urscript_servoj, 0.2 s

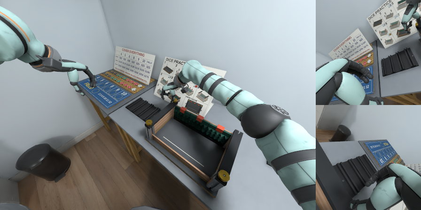R joints 94 18 -58 44 118 -77 -13, 624 67 151, 0 1 -100, 26 97 0, 25, tips 20 13 105, 13 64 106, 5 36 62. L joints 53 102 -9 122 124 -99 75, 428 332 323, 0 0 -100, -100 0 0, 40, tips 13 -13 105, 20 -65 106, 6 -66 106. Torso joints 211. Base. Camera 166 19 520, 73 17 -67, 20 -98 -3
servoj([1.6463, 0.3211, -1.0086, 0.7755, 2.0633, -1.3495, -0.2337]) # right
rq_move(176) # right
set_thumb([0.020, 0.013, 0.105]) # right
set_index([0.013, 0.064, 0.106]) # right
set_middle([0.005, 0.036, 0.062]) # right
servoj([0.9244, 1.7882, -0.1597, 2.1282, 2.1726, -1.7354, 1.3095]) # left
rq_move(127) # left
set_thumb([0.013, -0.013, 0.105]) # left
set_index([0.020, -0.065, 0.106]) # left
set_middle([0.006, -0.066, 0.106]) # left
set_torso([0.211])
set_base([0.000, 0.000, 0.0000])

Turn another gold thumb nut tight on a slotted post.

servoj([1.6772, 0.2574, -0.9799, 0.6116, 2.0860, -1.3743, -0.3281]) # right
rq_move(206) # right
set_thumb([0.013, 0.022, 0.104]) # right
set_index([0.013, 0.065, 0.106]) # right
servoj([0.9388, 1.7794, -0.1690, 2.1287, 2.1728, -1.7473, 1.3181]) # left
set_base([0.000, 0.000, 0.0002])
